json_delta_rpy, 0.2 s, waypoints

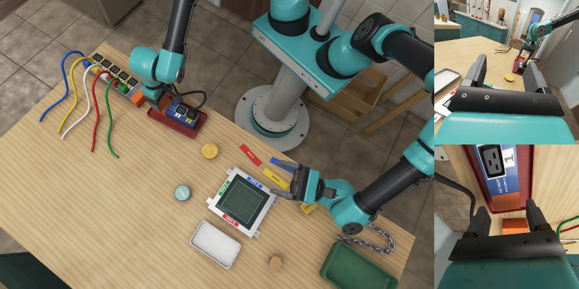R 705 -147 83, -2 7 -100, 93 36 0, 68. L 632 328 202, 55 -82 18, -84 -54 10, 70. Camera 885 317 895, -25 -24 -94, -75 66 4

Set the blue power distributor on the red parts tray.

{"right": {"position": {"x": 0.1, "y": -1.0, "z": 38.6}, "rotation": {"roll": 0.0, "pitch": 0.1, "yaw": 0.0}}, "left": {"position": {"x": -0.3, "y": 0.0, "z": 0.4}, "rotation": {"roll": 0.1, "pitch": 0.0, "yaw": 0.0}}}
